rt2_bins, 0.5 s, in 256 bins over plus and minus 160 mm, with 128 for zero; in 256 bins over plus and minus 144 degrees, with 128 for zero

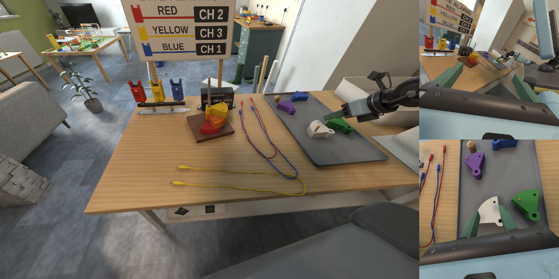R 516 -590 97, 60 0 -80, -1 -100 -1, 43. L 318 323 328, 46 -88 -7, -86 -46 23, 110. Base. Head -15 46. Camera 219 -21 420, 67 -18 -72, -26 -97 0

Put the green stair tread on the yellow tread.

0 104 47 121 128 128 131 155 128 128 128 128 128 128 0 128 128 128 128 128
